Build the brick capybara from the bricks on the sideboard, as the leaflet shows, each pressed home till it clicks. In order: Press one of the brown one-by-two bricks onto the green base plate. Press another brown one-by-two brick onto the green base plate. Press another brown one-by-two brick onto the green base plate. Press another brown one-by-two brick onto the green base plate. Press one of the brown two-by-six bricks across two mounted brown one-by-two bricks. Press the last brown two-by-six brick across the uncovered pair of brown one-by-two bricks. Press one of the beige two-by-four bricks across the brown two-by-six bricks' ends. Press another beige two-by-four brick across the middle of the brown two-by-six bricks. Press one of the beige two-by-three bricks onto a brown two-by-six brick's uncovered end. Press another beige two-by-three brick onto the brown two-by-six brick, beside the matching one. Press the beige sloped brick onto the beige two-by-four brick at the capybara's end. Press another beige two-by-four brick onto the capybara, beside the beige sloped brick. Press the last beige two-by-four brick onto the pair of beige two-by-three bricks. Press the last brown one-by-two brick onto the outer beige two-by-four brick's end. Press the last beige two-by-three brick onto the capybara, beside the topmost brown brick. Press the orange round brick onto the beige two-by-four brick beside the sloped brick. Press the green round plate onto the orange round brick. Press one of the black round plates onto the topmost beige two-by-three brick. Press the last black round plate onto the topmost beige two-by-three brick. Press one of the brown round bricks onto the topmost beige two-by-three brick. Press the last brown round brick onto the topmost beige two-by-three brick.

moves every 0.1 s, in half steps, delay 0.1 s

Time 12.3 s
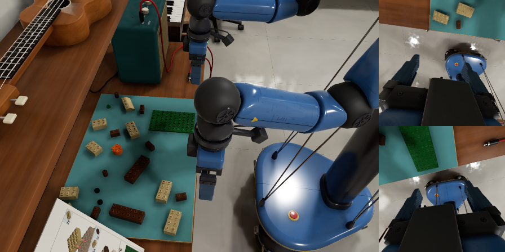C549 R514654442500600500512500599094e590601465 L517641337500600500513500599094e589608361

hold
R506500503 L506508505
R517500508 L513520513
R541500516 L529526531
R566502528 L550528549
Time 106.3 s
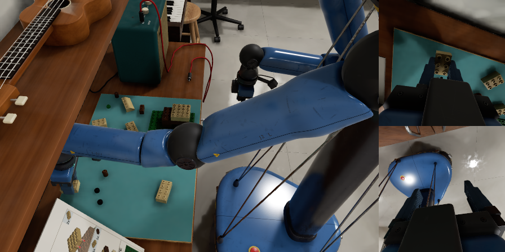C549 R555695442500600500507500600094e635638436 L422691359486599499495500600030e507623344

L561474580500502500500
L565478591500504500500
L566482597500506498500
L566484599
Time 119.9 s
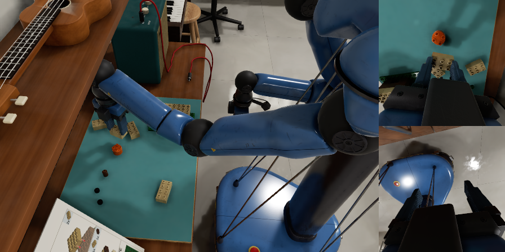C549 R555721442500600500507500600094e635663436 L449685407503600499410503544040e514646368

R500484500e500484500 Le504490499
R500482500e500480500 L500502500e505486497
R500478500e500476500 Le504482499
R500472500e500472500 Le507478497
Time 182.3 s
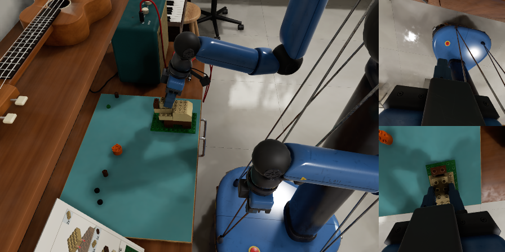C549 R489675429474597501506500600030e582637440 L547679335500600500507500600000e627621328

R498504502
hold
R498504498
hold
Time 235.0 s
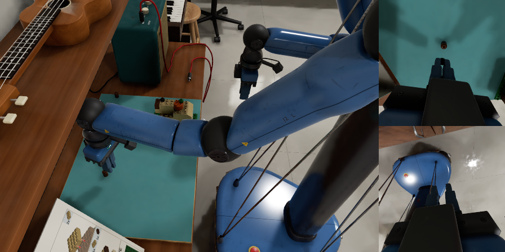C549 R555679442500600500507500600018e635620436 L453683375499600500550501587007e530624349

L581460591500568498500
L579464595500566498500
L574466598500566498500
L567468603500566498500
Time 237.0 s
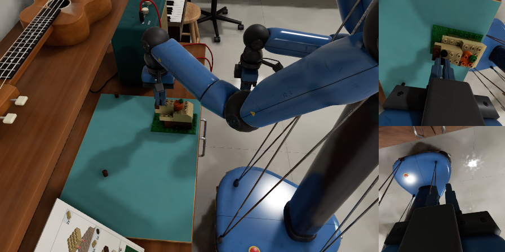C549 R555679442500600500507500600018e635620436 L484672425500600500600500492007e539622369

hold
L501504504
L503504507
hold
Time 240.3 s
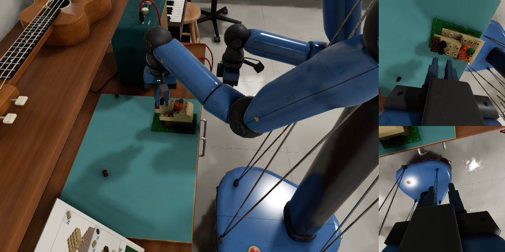C549 R538680445498600500508500600029e618630436 L486669419500600500600500502017e542625364

R382508519501500504500 L557508391500450500500
R382508519501502506500 L565512390498448500500
R382508521 L571512393498448500500
R382508521501502506500 L574514396498448500500
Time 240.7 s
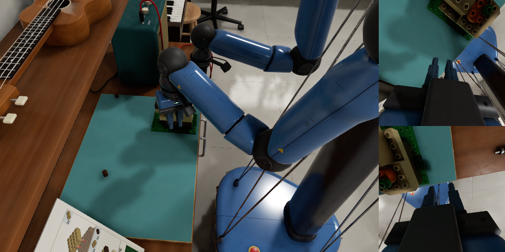C549 R511683449495600501509500600029e592637439 L498670396500600500593500537017e557634347

R382508521 L578516399500448498500
R382508519501502504500 L580516401500448498500
R380508518501502506500 L582516401498448500500
R382508519 L584516401498450500500
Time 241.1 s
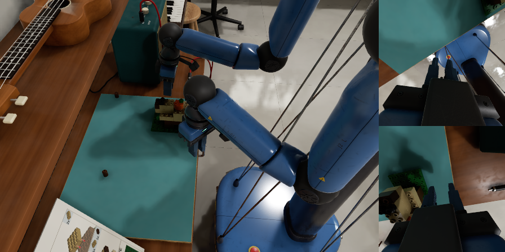C549 R485685454493600501511500599029e567636442 L514673374500600501571500570017e578637330

R382508521499500506500 L585514404498450500500
R382508521499502506500 L583512405498448500500
R384508519501502506500 L579512405500450500500
R392506516 L572512410500454500500
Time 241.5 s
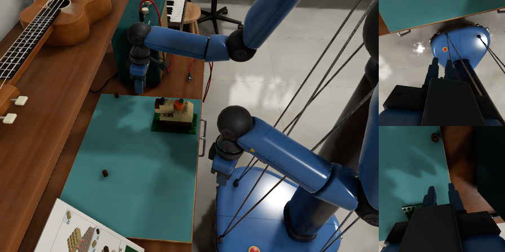C549 R458687458490599501512500599029e543628446 L533676353500600500539500592017e604631318

R407504514501502504500 L560510422498460500500
R436504511 L543506446498472500500
R465504507499500504500 L523504469500486500500
R485502504 L508502487500494500500
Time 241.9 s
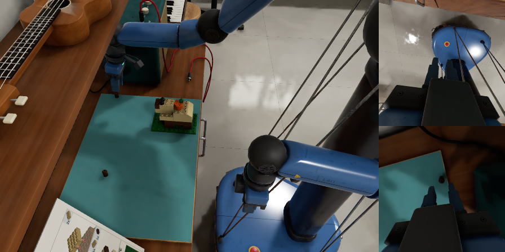C549 R437688461487599502513500599029e522613449 L547678335500600500509500600017e627621328

L503502496498498500500
hold
R500500498 L500500498
hold
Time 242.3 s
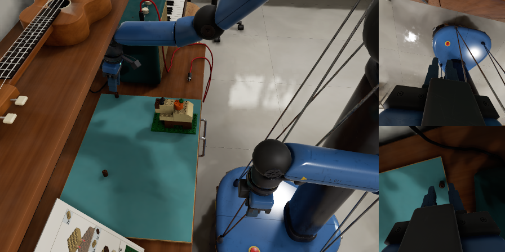C549 R436688462486599501513500599029e521613449 L547679334500600500507500600017e627620328

R500504500
R502524500
R504542501
R504538499
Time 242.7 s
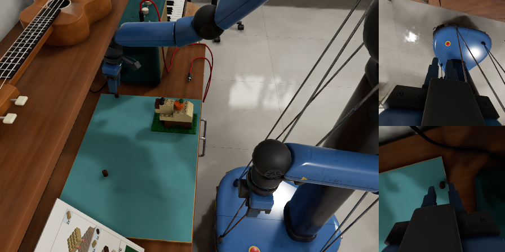C549 R436691462486599501513500599029e521612449 L547679334500600500507500600017e627620328

R502524500
R500512500
R500508500
R500506500
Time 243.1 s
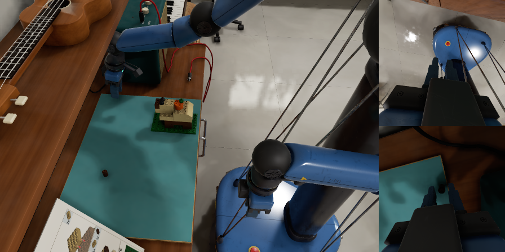C549 R437697462486599501513500599029e519610450 L547679334500600500507500600017e627620328

hold
R500500500
hold
hold
R500500500500500500471
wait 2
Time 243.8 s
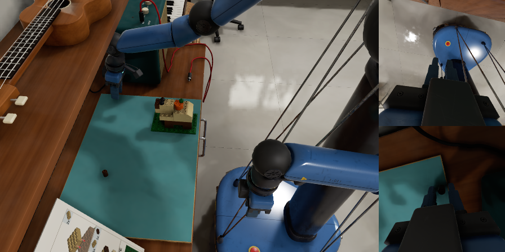C549 R437698461486599501513500599029e518609450 L547679334500600500507500600017e627620328

hold
hold
hold
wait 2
R500484500
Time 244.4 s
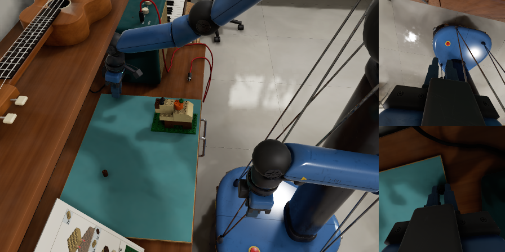C549 R437698461486599501513500599014e518609450 L547679334500600500507500600017e627620328

R502468498
R513458494
R524452489
R543450480
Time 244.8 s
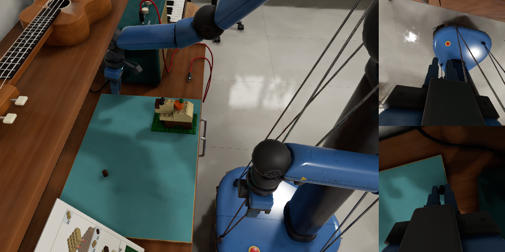C549 R437692461486599501513500599014e522614449 L547679334500600500507500600017e627620328

R565450471500498500500
R586448466
R598446464500498498500
R607448462
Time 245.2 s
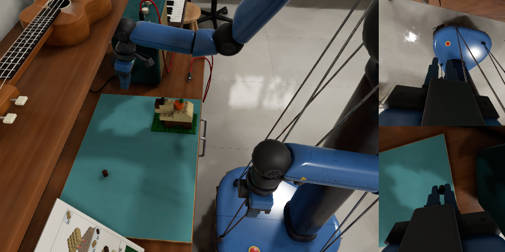C549 R454679455485599502512500599014e544628444 L547679334500600500507500600017e627620328

R610450458500496498500
R608456452
R604466443498498498500
R590478437498498498500
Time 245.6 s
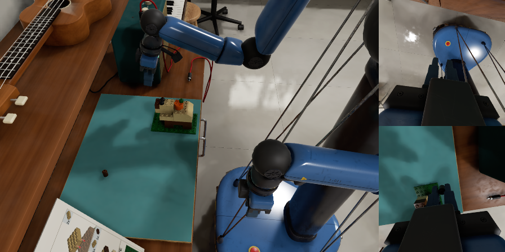C549 R474669446485599502510500600014e559634441 L547679334500600500507500600017e627620328

R573492432500498498500
R551506443500498498500
R528516462
R513514480
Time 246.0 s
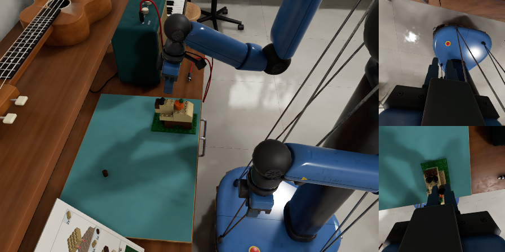C549 R491666433486599502509499600014e573637439 L547679334500600500507500600017e627620328

hold
hold
R500502500
R502506498500498500500
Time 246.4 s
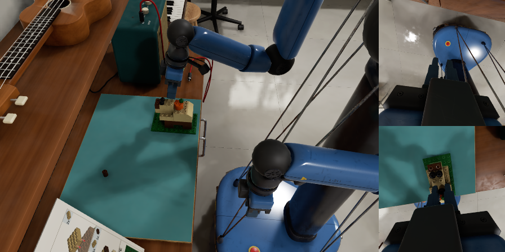C549 R492668430486599501508500600014e575637439 L547679334500600500507500600017e627620328

R504508499
R502510500
R502514500
R502512500
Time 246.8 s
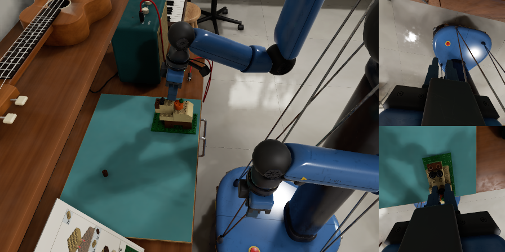C549 R493670430486599501507500600014e576637439 L547679334500600500507500600017e627620328

R500506500
R500504500
hold
hold
R498504500
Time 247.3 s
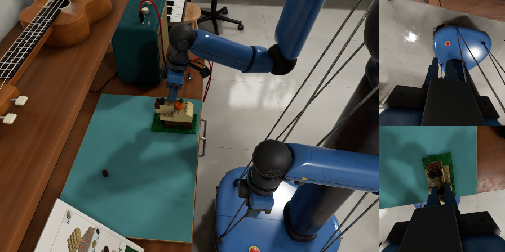C549 R493671430486599501507500600014e577637439 L547679334500600500507500600017e627620328

R496504499
hold
hold
R500502500
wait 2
R500506500
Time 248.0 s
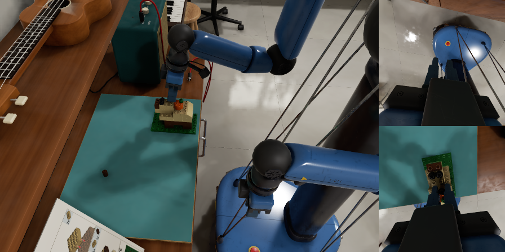C549 R493672430486599501507500600014e576637439 L547679334500600500507500600017e627620328

R500510500
R500512500
R500512500
R500514500
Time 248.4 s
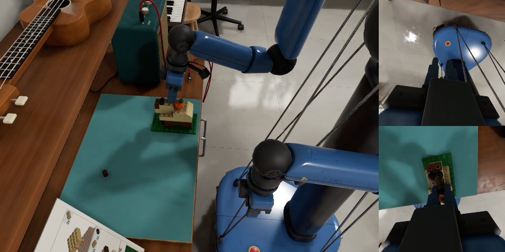C549 R493672430486599501507500600014e577637439 L547679334500600500507500600017e627620328

R500512500
R500508500
R500504500
R500502500
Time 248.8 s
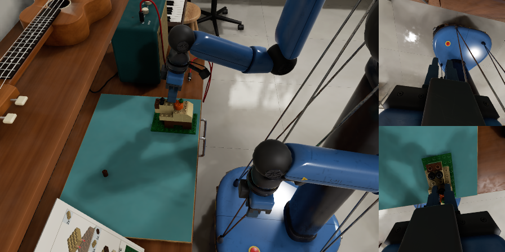C549 R493672430486599501508500600014e577637439 L547679334500600500507500600017e627620328

hold
hold
R500500500500500500510
R500500500500500500508
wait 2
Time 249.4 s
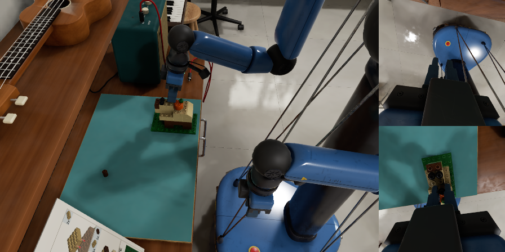C549 R493672430486599501508500600014e577637439 L547679334500600500507500600017e627620328

hold
hold
hold
R500480500 L489502504500500500512
R502464500 L474504510
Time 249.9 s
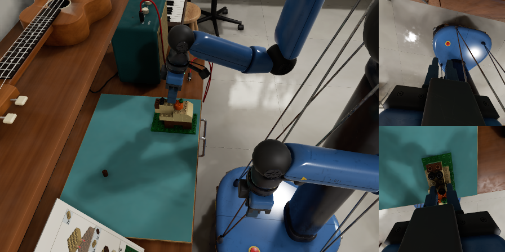C549 R493672430486599501508500600022e577637439 L547679334500600500507500600017e627620328

R510466501 L444506520500502500500
R524478504500500498500 L419508530
R551492510499500496500 L397508537
R579504516499500494500 L387508542500502500500
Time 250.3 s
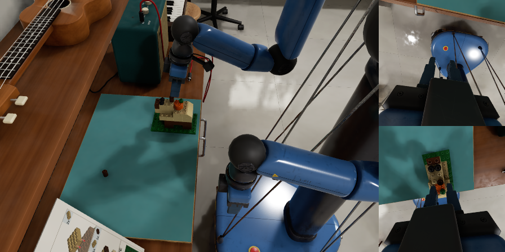C549 R497665431487599501507500600022e577637439 L533680340500600500508500600029e615628325

R598514519499500494500 L384508543
R608520520499500492500 L386510544502502500500
R612524521499500492500 L386510544
R612528521501500492500 L382510543500502500500
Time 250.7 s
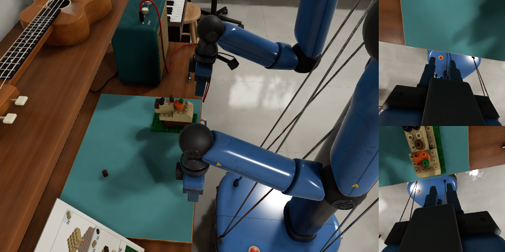C549 R522669436492600500507500600022e602635441 L504683350500600500509500600029e580637331

R612530521501500492500 L382510543
R612530521499500492500 L384510543500502502500
R602526519499500494500 L384508543
R587522515499500494500 L385508541502502502500
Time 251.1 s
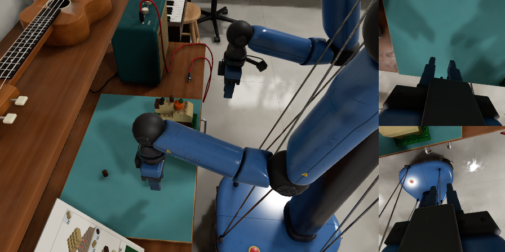C549 R543675440497600500507500600022e621629440 L481685359501600499511501599029e561636336

R561518509 L385508541
R536514505 L385510541500502500500
R514506504 L393508540
L408506535502502502500
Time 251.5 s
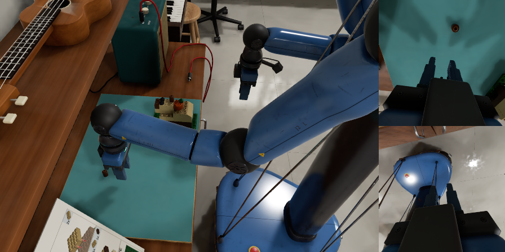C549 R555679442499600500507500600022e635621436 L456687368501600499512500599029e535627344

R500500500 L436504523
L466504511
L487502504
hold
